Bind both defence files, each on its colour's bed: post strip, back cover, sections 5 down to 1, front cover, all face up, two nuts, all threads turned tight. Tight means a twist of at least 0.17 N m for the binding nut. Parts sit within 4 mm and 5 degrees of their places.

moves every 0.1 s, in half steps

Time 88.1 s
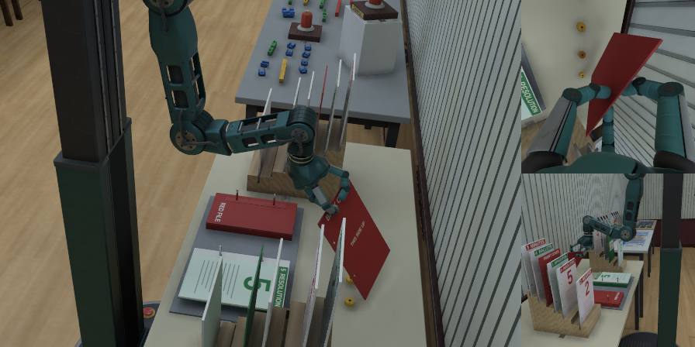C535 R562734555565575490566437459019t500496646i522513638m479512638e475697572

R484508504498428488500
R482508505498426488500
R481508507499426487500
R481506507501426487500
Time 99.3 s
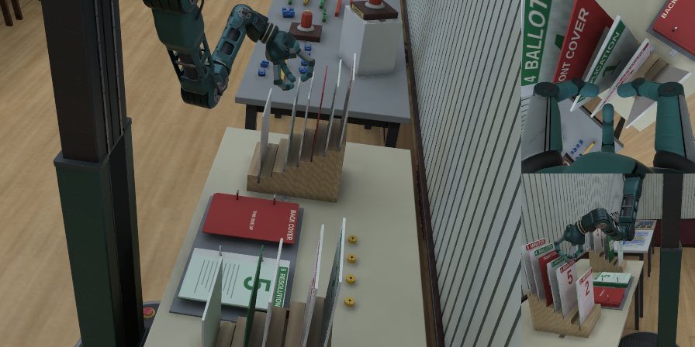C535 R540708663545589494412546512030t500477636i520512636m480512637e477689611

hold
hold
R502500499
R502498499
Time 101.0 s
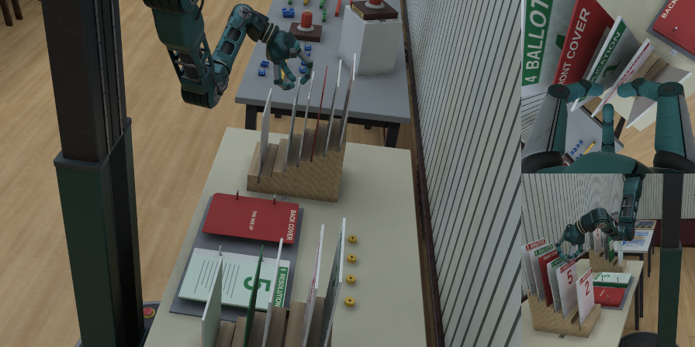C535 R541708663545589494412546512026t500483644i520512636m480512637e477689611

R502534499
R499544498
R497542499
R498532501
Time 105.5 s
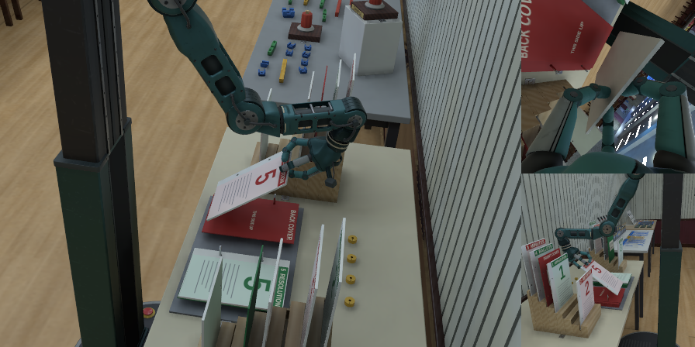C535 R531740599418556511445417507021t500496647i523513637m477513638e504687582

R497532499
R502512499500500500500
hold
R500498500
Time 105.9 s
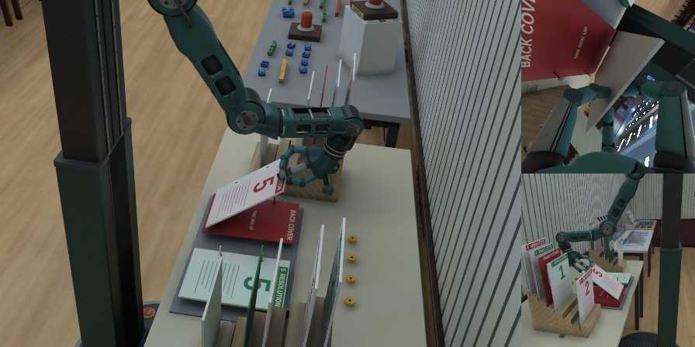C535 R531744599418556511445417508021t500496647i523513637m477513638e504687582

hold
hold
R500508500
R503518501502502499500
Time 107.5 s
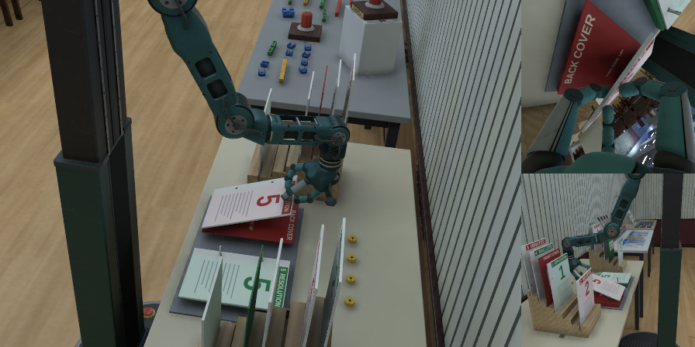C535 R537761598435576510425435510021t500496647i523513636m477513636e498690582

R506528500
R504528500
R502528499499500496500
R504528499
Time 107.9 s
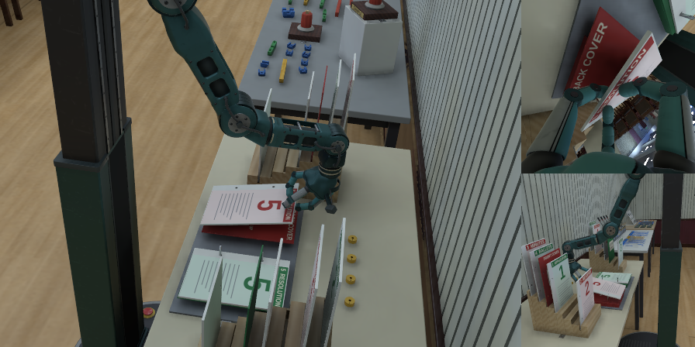C535 R538767598437577510424436511021t500496647i522513636m477513636e500690582

R504528499499500496500
R506526500499500496500
R504524500498500494500
R504524500
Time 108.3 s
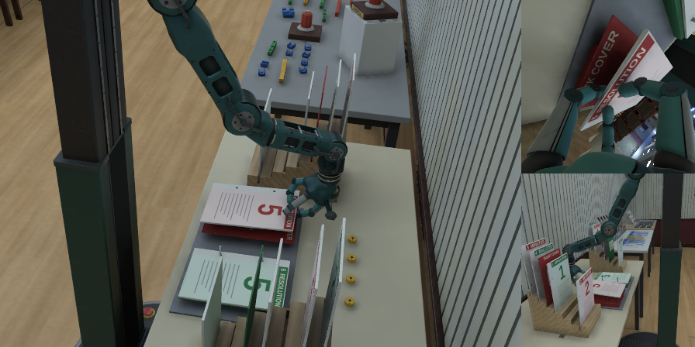C535 R539773598439579510422438511020t500496648i522513635m477513635e502688582

R502526499499500496500
R502522499499500496500
R500514500
R500504500
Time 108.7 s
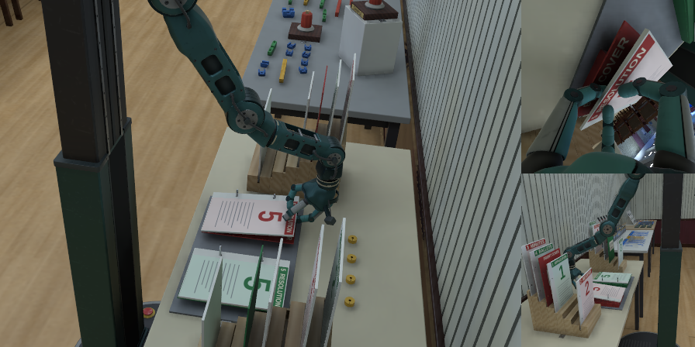C535 R540777598440580509421440512019t500496648i521512635m478513635e504687583

Ri499499501
hold
Rt500514490
Rt500505497i499500500m501500500
Rt500499500i501500500m499500500
Rt500499500i501501500m499501500
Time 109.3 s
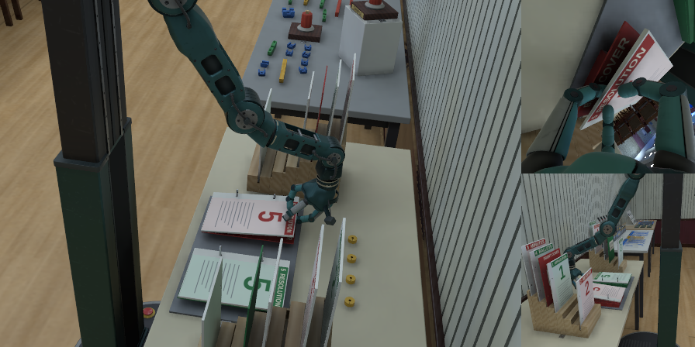C535 R540777598440580509421440512021t500494649i522512635m478513635e504687583

Rt500498499i502501500m498501500
R500500500t500498499i503502500m497502500
Rt500491496i506503502m494503502
Rt500484493i507504505m493504505
Rt500481488i505503503m495503503
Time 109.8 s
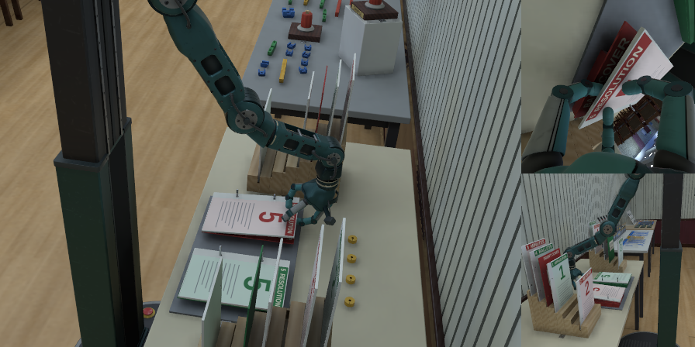C535 R539777598441580509421440511039t500482644i528516638m472516638e504688583

Rt500482488i501501500m499501500
Rt500490488i498499498m502499498
Rt500496492i497498498m503498498
Rt500505501i497498499m504498499
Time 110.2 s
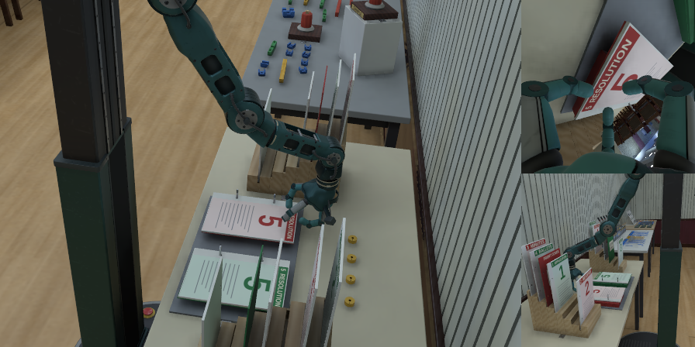C535 R540777598441580509421440511046t500469630i527515637m473516637e504687583

Rt500507504i496498499m504498499
Rt500507506i496498500m504497500
Rt500504503i496497500m504497500
R504500499499500498500i496498500m504498500
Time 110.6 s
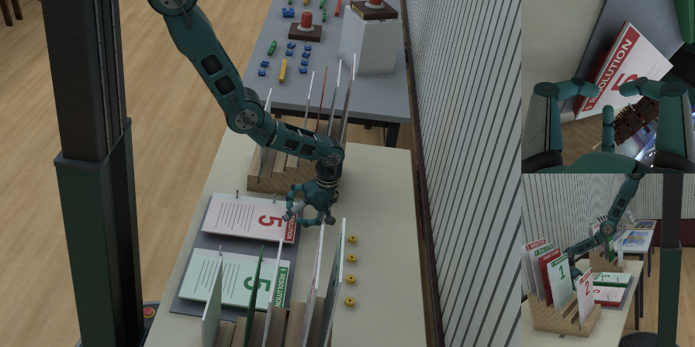C535 R540777598441580509421440512034t500476636i522513636m478513637e504687583

R516498498500500494500
R531494497498500490500
R537476497497500486500
R538454498498500484500
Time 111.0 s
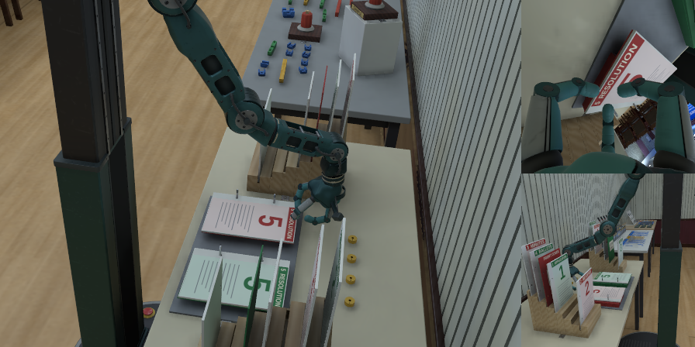C535 R546774597447585508416447512030t500477637i520512636m479512636e504688583

R532428505498498484500
R529406515497498482500
R524386525496498478500
R523376532494498474500
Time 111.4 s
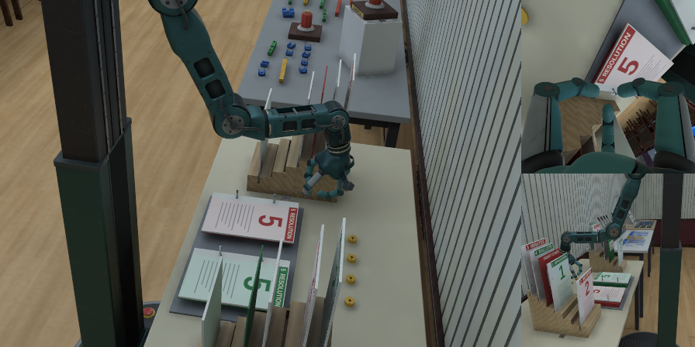C535 R553753600461592505409461512030t500477637i520512636m479512636e496691583

R522372536494498474500
R520372542496500474500
R515372546496500474500
R510374550496498472500
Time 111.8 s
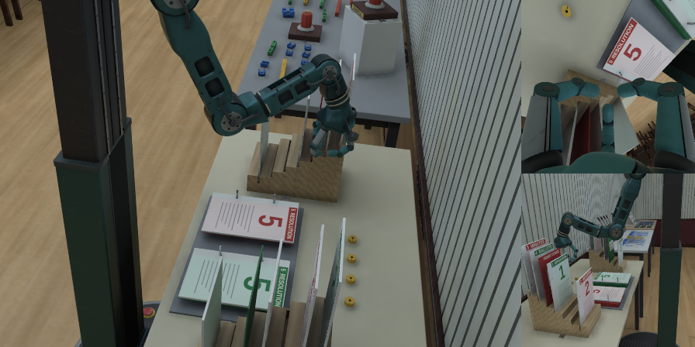C535 R557727609481598502403481513030t500477637i520512636m479512636e494692586

R511376556498498471500
R511380562498500471500
R513384572497500469500
R515392580496500467500
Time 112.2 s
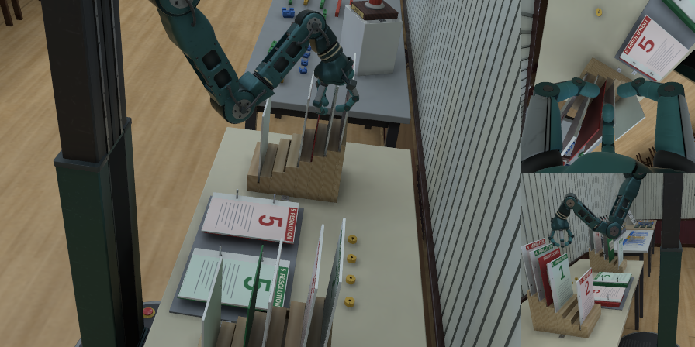C535 R560702622504600500401504512030t500477637i520512636m479512636e497688595

R516398588496500467500
R517408594498502467500
R519424606497502465500
R523446611495502464500
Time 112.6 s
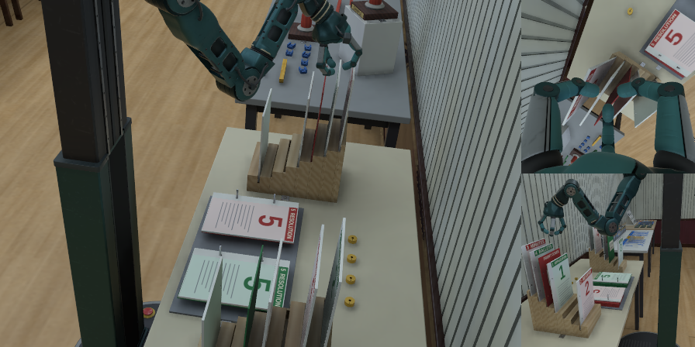C535 R565684643529596497405529513030t500477637i520512636m479512636e500681611

R522482609493500466500
R519518594493500471500
R511542558495500482500
R504546522
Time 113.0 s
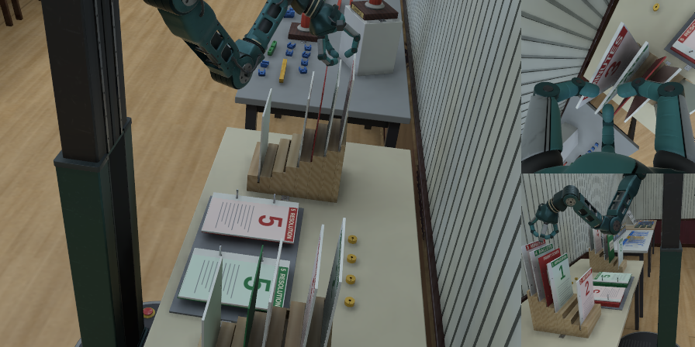C535 R569688659545589492412545512030t500477637i520512636m479512636e495678620

R500530500
R500512496502498499500
hold
hold
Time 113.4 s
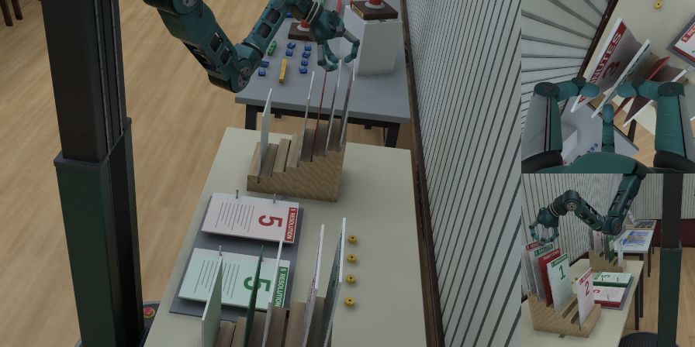C535 R569690659545589494412546511030t500477637i520512636m479512636e494680618

Rt500508504
hold
R500500500t500507504
Rt500502503
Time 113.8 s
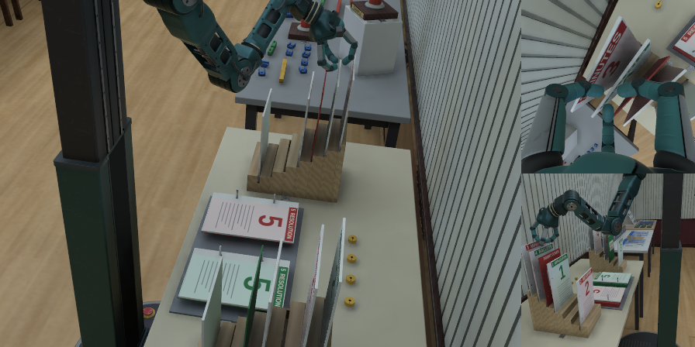C535 R569690659545589494412546512025t500484641i520512636m479512636e494680618

Rt500500503
hold
Rt500499502
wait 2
R499516498
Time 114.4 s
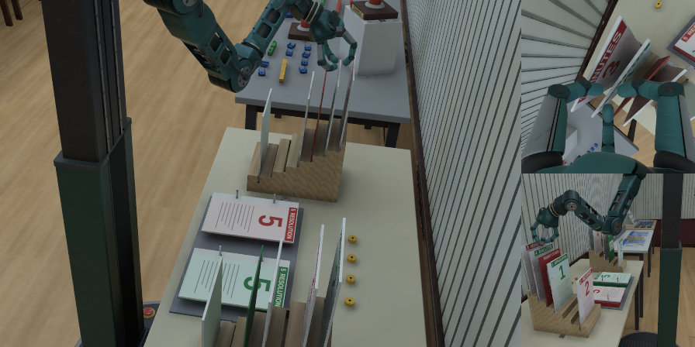C535 R569690659545589494412546512026t500483645i520512636m479512636e494680618

R499534498502500499500
R499544498
R500542500
R500532500
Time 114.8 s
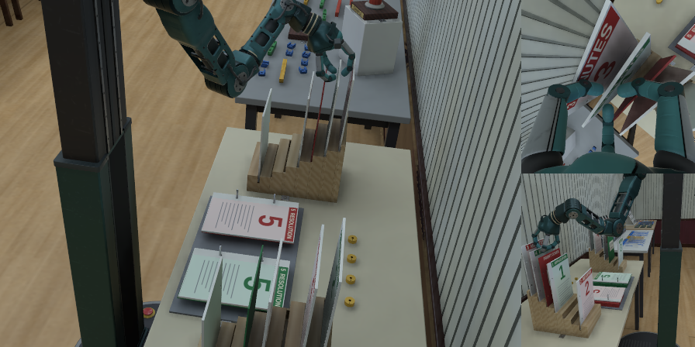C535 R569699659545589494412546512026t500483644i520512636m479512636e492682615

R498522501
Rt500501497
hold
Rt500500499
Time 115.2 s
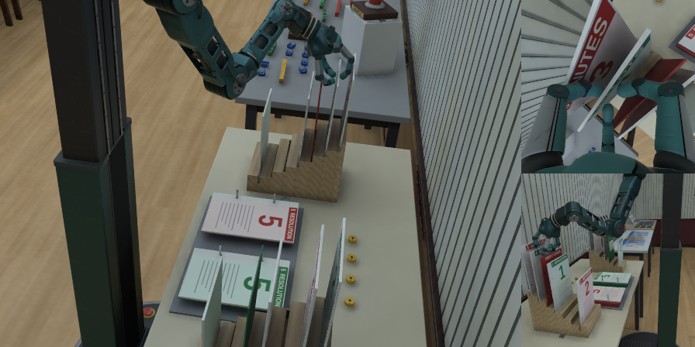C535 R568701659546589494412546512025t500484642i520512636m479512636e492683615

hold
Rt500499502
Rt500511503
Rt500514500
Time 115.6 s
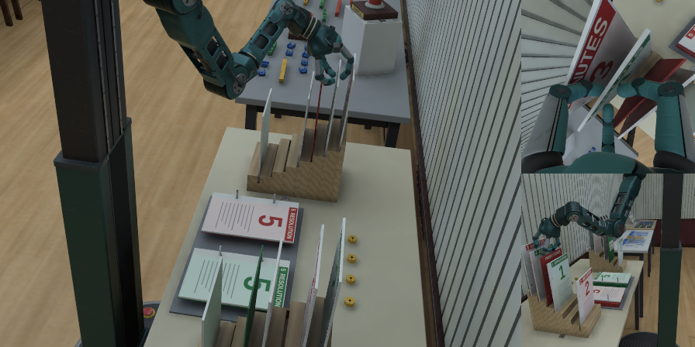C535 R568701659545589494412546512023t500488645i520512636m479512636e492683615

Rt500515498
Rt500515494
Rt500521488
hold
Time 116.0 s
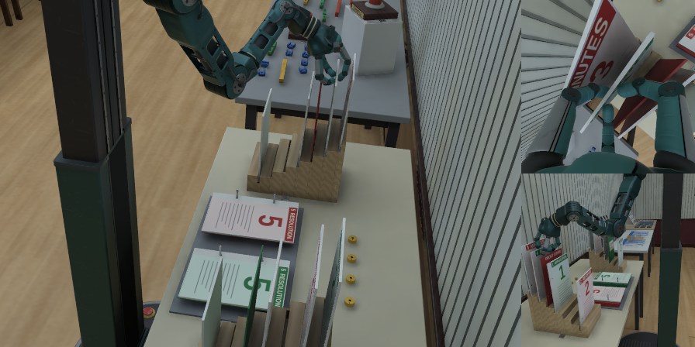C535 R568701659546589494412546512020t500495647i521512636m478512637e492683615

hold
Ri498499500m502499499
Rt500518487m503498499
Ri497499500
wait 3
R504482499
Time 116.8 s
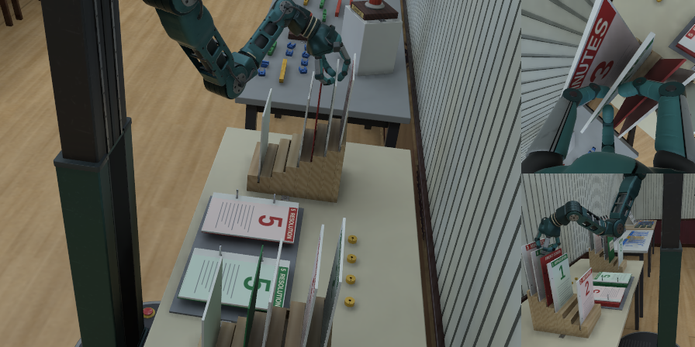C535 R568700659545589494412546512020t500496647i522513637m478513637e492683615

R506456498
R510430498
R511418494
R505410473
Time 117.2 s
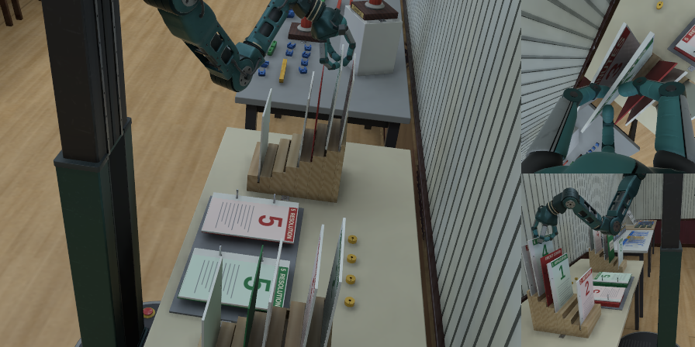C535 R570686658545589494412546512020t500496647i522513637m478513636e495679618

R496414446
R490436412
R487462383
R484484369
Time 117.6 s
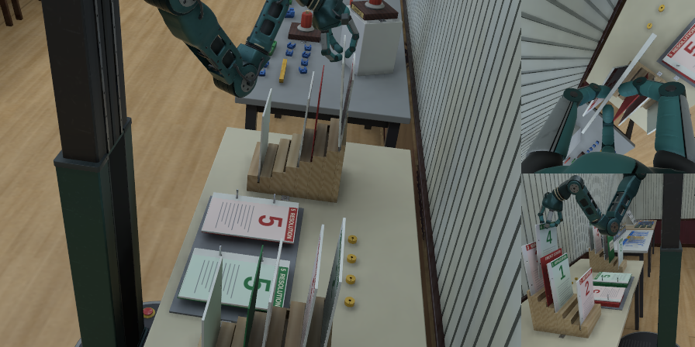C535 R568674638546589495412546512020t500496647i522513637m478513637e498681614

R482496368
R480502369
R483506372500504500500
R491520375507518506500
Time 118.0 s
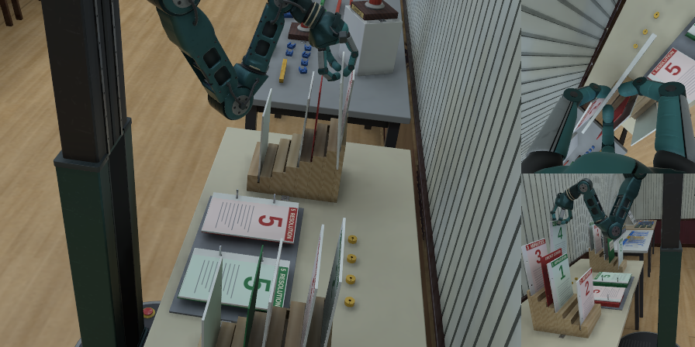C535 R564675611545589495412545514020t500496647i522513637m478513637e496688599

R499536379516534513500
R509550388522550519500
R513562399528560523500
R514568409533564524500
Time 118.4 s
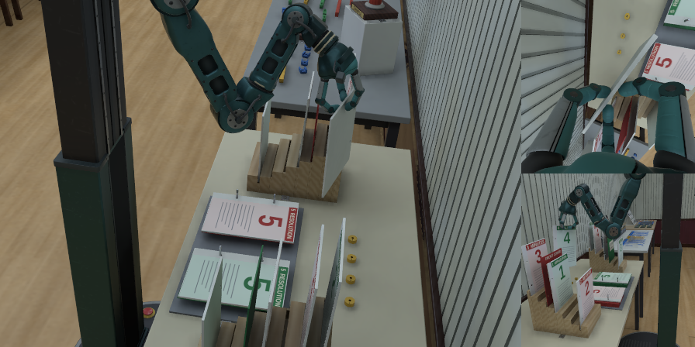C535 R566687588530595498419526553020t500496647i522513637m478513637e497690588

R515570417532566522500
R513572422534566521500
R513572427535566519500
R510572432534568517500
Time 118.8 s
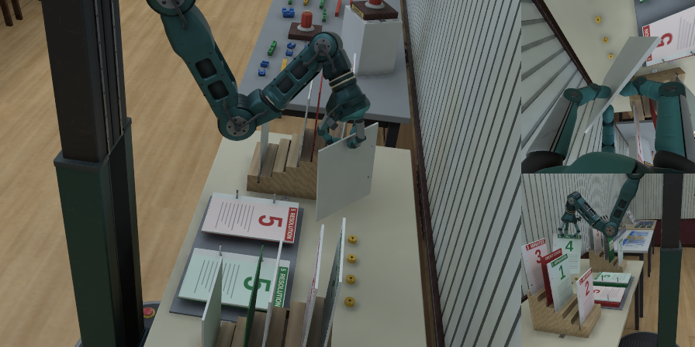C535 R568703572517598512452498588020t500496647i522513638m478513637e500690579

R507572435535568514500
R504570438536570510500
R500568444536572504500
R497560452533572498500
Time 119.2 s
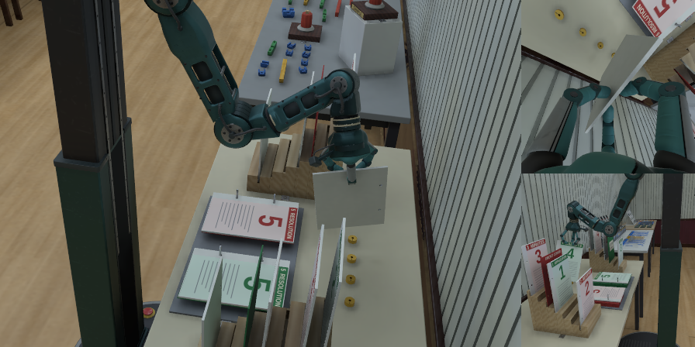C535 R569718560522593528502471596020t500496647i522513638m478513637e500690570

R493554458531572492500
R489546466528574489500
R486542475524574489500
R484532485518574487500
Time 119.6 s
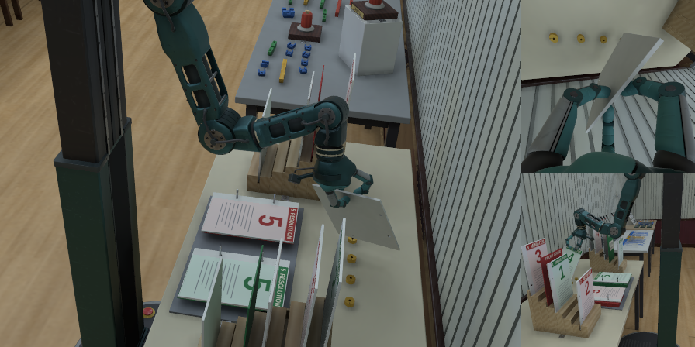C535 R567727554544585528545452575020t500496647i522513638m478513638e492693567

R483524489516572485500
R489514494509546490500
hold
hold
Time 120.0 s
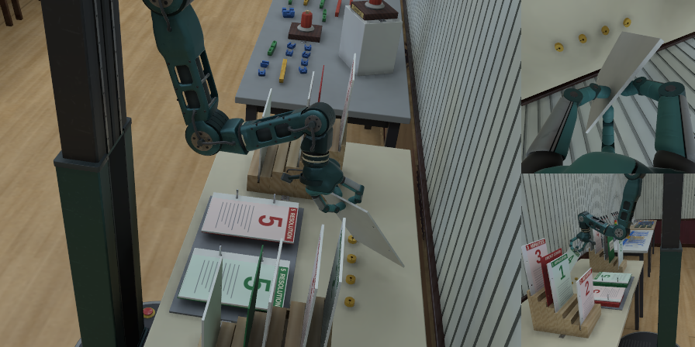C535 R566730552555581519561445558020t500496647i522513638m477513638e485695569

hold
R500498500502500499500
R498500501501506497500
R490506502504530494500
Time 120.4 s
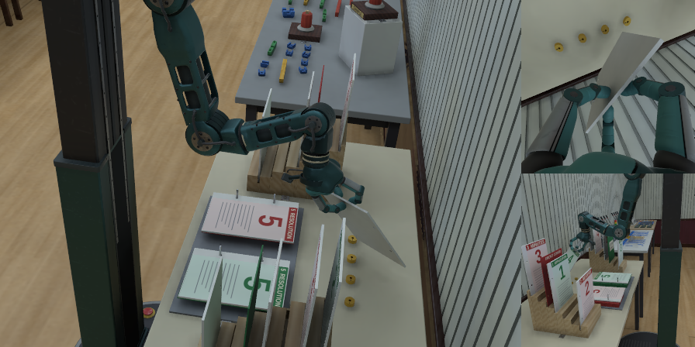C535 R566730552557581517562444555020t500496647i522513638m477513638e485695569

R482514505506558489500
R479516506506572487500
R479516508506574487500
R480514510504572488500
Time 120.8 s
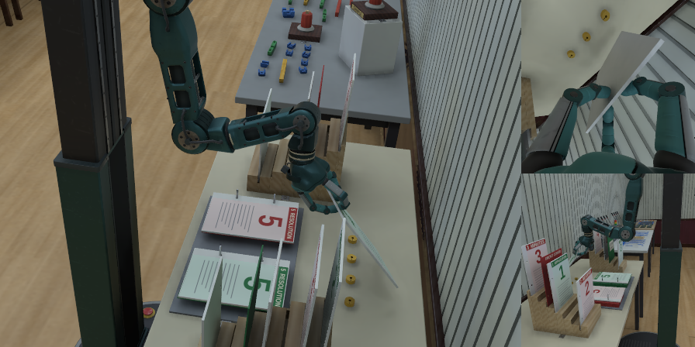C535 R562733553565575489576437517021t500496647i522513638m477513638e476697573

R482512509502572489500
R484508508502572489500
R484506508502572489500
R483506511500572489500
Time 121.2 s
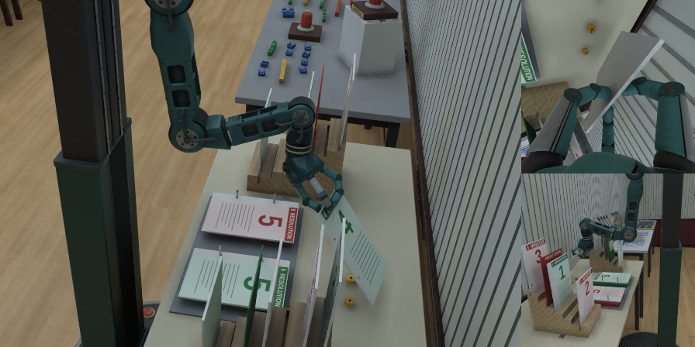C535 R558735554557571457569431478021t500496647i522513638m477513638e473697575

R483506511498574488500
R484504508498574488500
R483502506498574488500
R482500505496576491500
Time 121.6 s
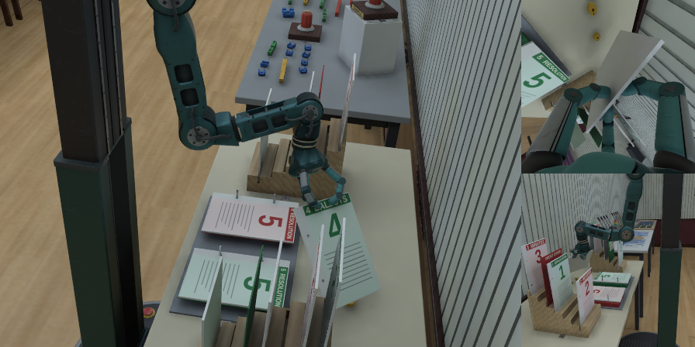C535 R554736555531566431543426448021t500496647i522513638m477513638e478697577

R484498504496578491500
R484498502496578491500
R483498500495578491500
R481496494493580494500
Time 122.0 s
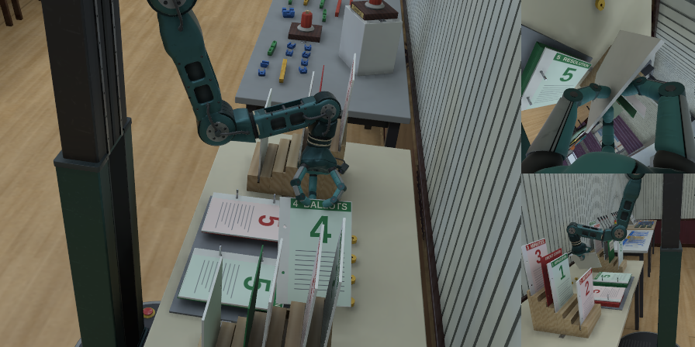C535 R549736555493562422505422437021t500496647i522513638m477513638e488694579

R479494491495580493500
R475496486496580495500
R474498482495580498500
R471498475496582500500
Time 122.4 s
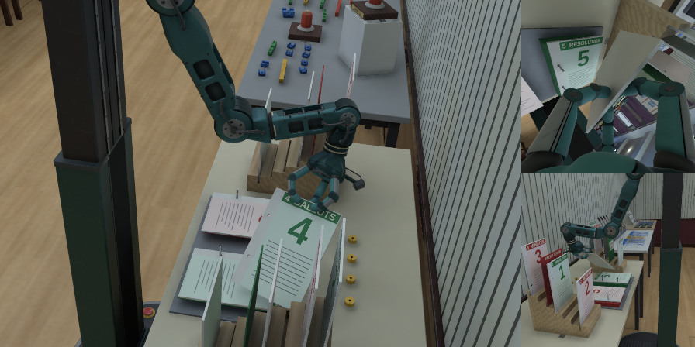C535 R543735552452560437468420448021t500496647i522513638m477513638e498690577

R467500470496580500500
R462500463494580502500
R458502456493580505500
R454504451491580505500
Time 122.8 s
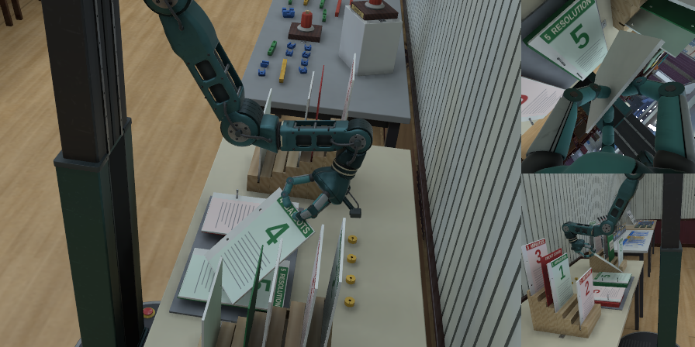C535 R534735545423558473447418478021t500496647i522513638m477513638e504688569

R448508449492576507500
R447516452495570508500
R453528460497558508500
R470540477498534505500
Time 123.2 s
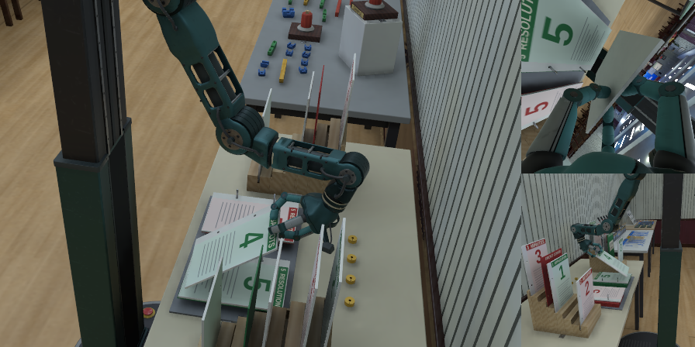C535 R524740537416553510447415506021t500496647i522513638m477513638e503687559

R489544494
R499530503500500500500
hold
hold
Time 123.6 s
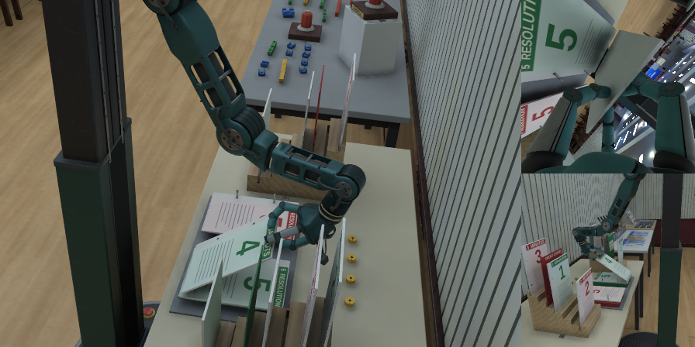C535 R523745537416553512448415507021t500496647i522513638m477513638e503686558

hold
R499498498501500502500
hold
R502504499501502502500
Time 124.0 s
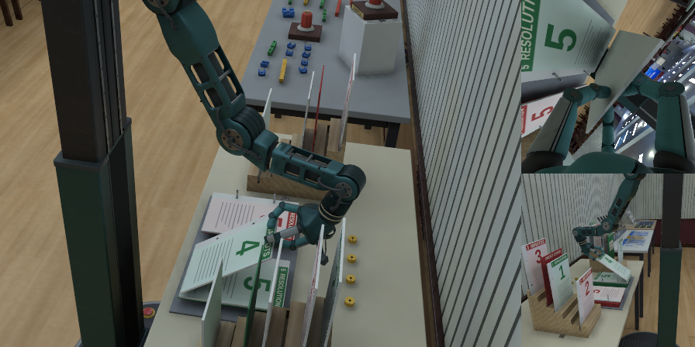C535 R523745537416552512448415507021t500496647i522513638m477513638e503686558

R504512499503504501500
R505518496501504497500
R505518496499502492500
R504518499499502485500
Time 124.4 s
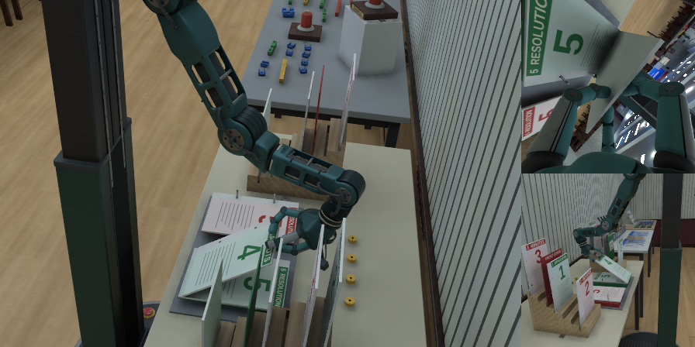C535 R524749536418556514445417508021t500496647i523513638m477513638e504685556

R504514500497500480500
R504512500495500476500
R504512500495500476500
R506518500497500480500
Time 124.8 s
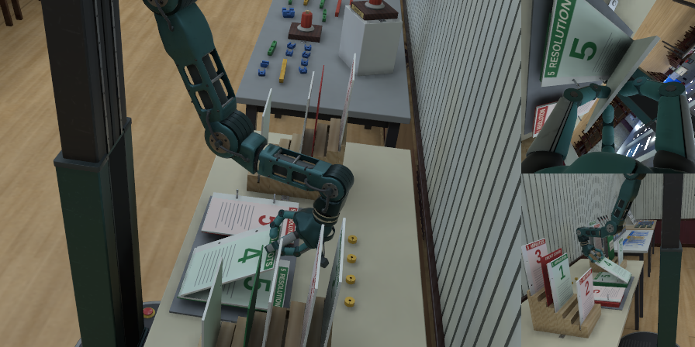C535 R526752536428569512432427510021t500496647i523513638m477513637e497690559

R508524499498500488500
R512532498499500492500
R512538498500500494500
R513538499499502492500
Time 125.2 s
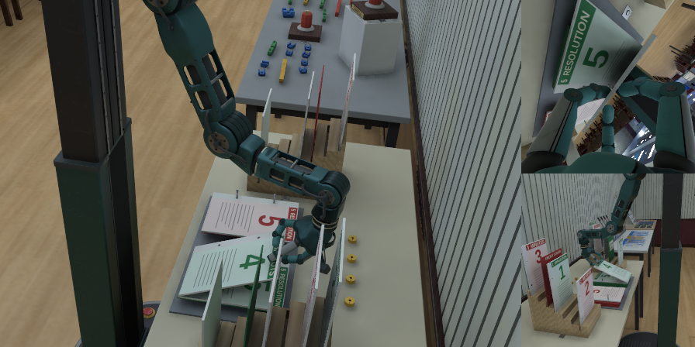C535 R528759536432573512428431511021t500496647i523513637m478513636e496690559

R513534499497502493500
R510534498497500493500
R508540499499500492500
R506540500499500492500
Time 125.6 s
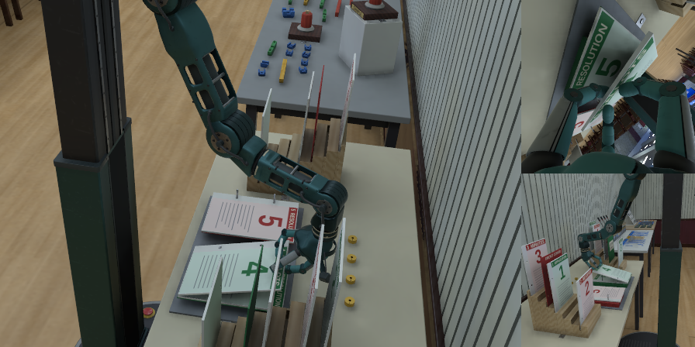C535 R530767536436576511425435512020t500496648i522513636m478513636e498689559

R506532500
R504526499498500494500
R504524499
R500524500500500494500
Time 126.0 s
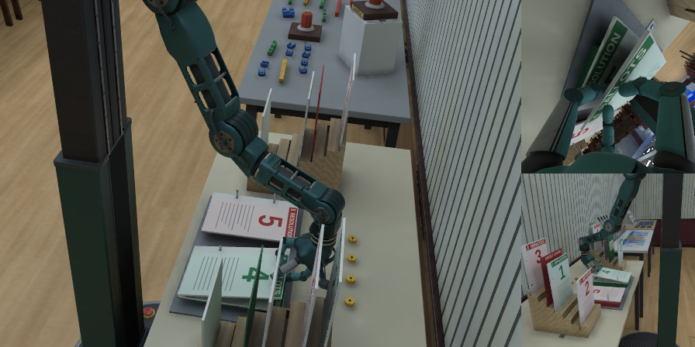C535 R531773536438578510423437513020t500496648i522513636m478513636e499688558

R502524499500500494500
R500520500
hold
R500502500499500498500
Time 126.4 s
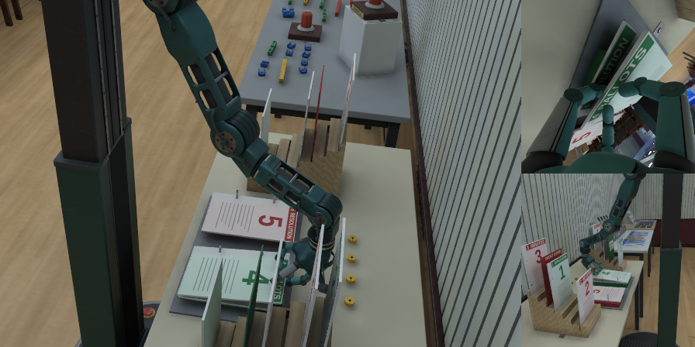C535 R531776536440579510422439513020t500496648i522513636m478513636e500688557

hold
hold
Rt500510493i498499500m502499500
Rt500499500i499500500m501500500
Ri501500500m499500500
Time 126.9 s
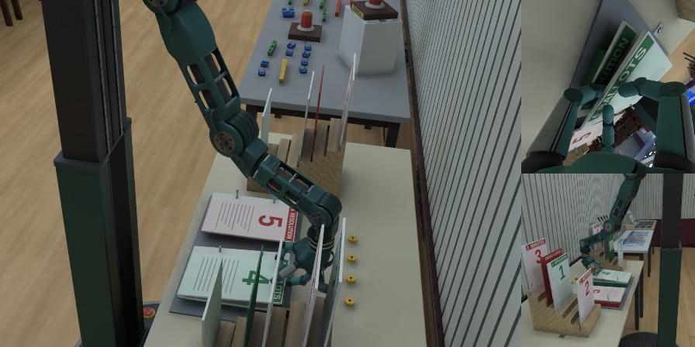C535 R531776536440579510422439513020t500494649i522513636m479512635e500688558

Rt500498499i502501500m498501500
Rt500498499i503502500m497502500
Rt500497499i504502500m496502500
Rt500488494i508504506m492505506
